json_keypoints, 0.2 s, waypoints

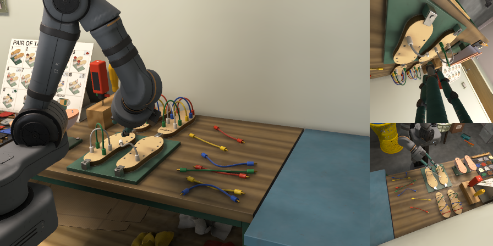R 495 -30 120, 55 58 -60, -83 49 -28, 36. Base. Camera -461 -709 598, 82 42 -39, 43 -90 -6
{"arm": {"points": [429.4, -100.1, 191.9, 518.1, -43.8, 127.6, 472.2, -16.4, 112.3]}, "base": [0.0, 0.0, 0.000]}

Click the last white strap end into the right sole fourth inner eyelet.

{"arm": {"points": [429.0, -95.6, 172.8, 518.9, -43.2, 106.8, 477.7, -4.9, 105.0]}}
